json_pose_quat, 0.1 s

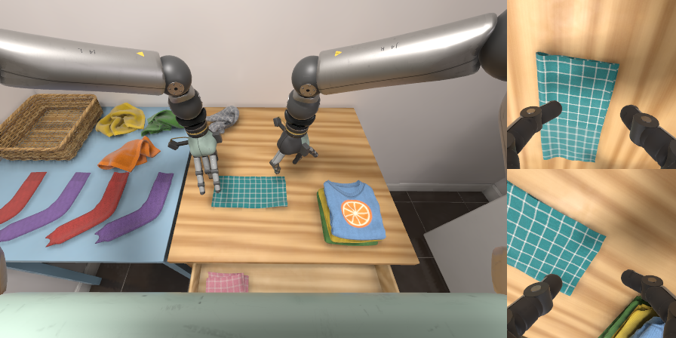R 527 -107 906, -3 4 -100, 55 -84 -5, 56, tips 0 -37 145, 23 103 129, 0 36 146, -23 102 129. L 522 128 907, -7 -14 -99, 100 4 -8, 55, tips 0 37 145, 23 -103 129, 0 -36 146, -23 -103 129. Base. Head 0 54. Camera 129 1 1445, 58 0 -82, 0 -100 0
{"right": {"position": [0.527, -0.107, 0.906], "rotation": [0.022, -0.958, -0.285, 0.011], "gripper": 0.056, "thumb": [0.000, -0.037, 0.145], "index": [0.023, 0.103, 0.129], "middle": [0.000, 0.036, 0.146], "ring": [-0.023, 0.102, 0.129]}, "left": {"position": [0.522, 0.128, 0.907], "rotation": [0.024, 0.688, 0.721, -0.076], "gripper": 0.055, "thumb": [0.000, 0.037, 0.145], "index": [0.023, -0.103, 0.129], "middle": [0.000, -0.036, 0.146], "ring": [-0.023, -0.103, 0.129]}, "base": [0.000, 0.000, 0.000], "head": [0.001, 0.950]}

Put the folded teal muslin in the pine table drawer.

{"right": {"position": [0.528, -0.103, 0.905], "rotation": [0.006, -0.969, -0.246, 0.025], "gripper": 0.058, "thumb": [0.000, -0.039, 0.145], "ring": [-0.023, 0.103, 0.129]}, "left": {"position": [0.512, 0.122, 0.906], "rotation": [0.045, 0.643, 0.762, -0.061], "gripper": 0.057, "thumb": [0.000, 0.038, 0.145]}, "head": [0.003, 0.950]}
